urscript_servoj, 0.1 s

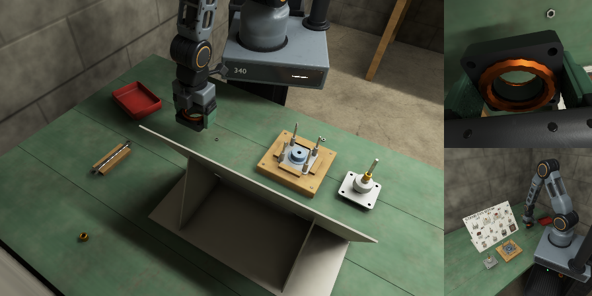R joints 27 29 132 1 18 -4, 351 -146 891, 1 0 -100, 41 91 1, 80. Torso joints 569. Base. Camera 967 16 1465, -66 -10 -74, -16 99 1
servoj([0.4698, 0.5123, 2.3092, 0.0207, 0.3167, -0.0711])
rq_move(38)
set_torso([0.569])
set_base([0.000, 0.000, 0.0000])

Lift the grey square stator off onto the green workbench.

servoj([0.6111, 0.5927, 2.2333, 0.0042, 0.3089, -0.1969])
rq_move(65)
set_base([0.000, 0.000, -0.0002])
